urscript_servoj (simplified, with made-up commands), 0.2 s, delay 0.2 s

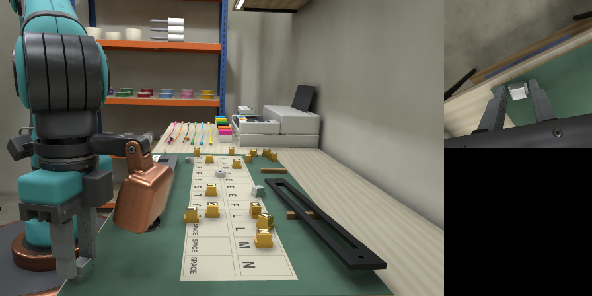R joints 48 14 100 0 66 -49, 534 -534 35, 0 0 -100, -1 100 0, 32. Camera 777 -855 263, -19 96 -22, 98 20 3
servoj([0.8460, 0.2492, 1.7429, 0.0017, 1.1435, -0.8605])
rq_move(181)

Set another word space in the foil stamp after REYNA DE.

servoj([0.8454, 0.2492, 1.7419, 0.0014, 1.1458, -0.8599])
rq_move(255)
